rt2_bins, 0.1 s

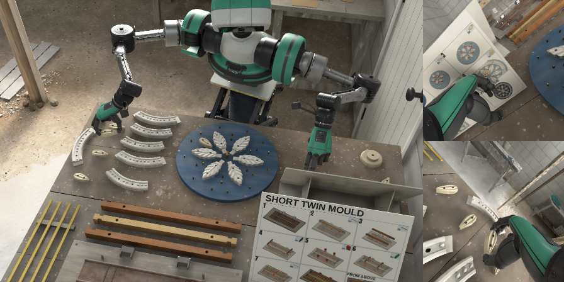R 585 -331 51, 0 0 -100, 48 -88 0, 55, tips 15 12 124, 24 84 126, 6 81 125, -10 40 63, -21 39 57. L 456 419 110, 0 -1 -100, -98 -19 0, 39, tips 15 -20 125, 24 -74 126, 6 -74 126, -10 -41 66, -21 -39 60. Base. Camera 1527 523 1309, -62 -28 -73, -42 91 1

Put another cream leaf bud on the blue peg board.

0 126 146 133 128 128 147 153 128 128 128 128 126 127 128 128 128 128 128 128 128 128 128 121 145 127 128 128 148 151 128 128 128 128 128 128 128 128 128 128 128 128 128 128 128 128 128 128
